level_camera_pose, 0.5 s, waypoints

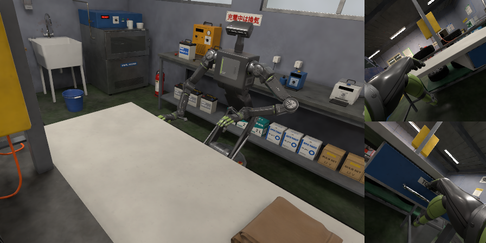R -101 860 1480, -54 63 -55, -45 -77 -45, 96, tips 15 -12 123, 21 106 124, 5 107 126, -13 107 121, -28 104 102. L 316 728 1300, -59 69 -42, 49 71 50, 96, tips 15 12 123, 21 -104 125, 4 -106 125, -12 -107 122, -28 -104 102. Base. Camera 1549, 4 47 88, 100 -8 0
R475715620446563445455423455096t500500500i500500500m500500500r500500500l500500500 L579682575441569458549571550096t500500500i500500500m500500500r500500500l500500500 B500500500

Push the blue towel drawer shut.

R473715617447565445455424454096i500501499m500508499 Li500498499
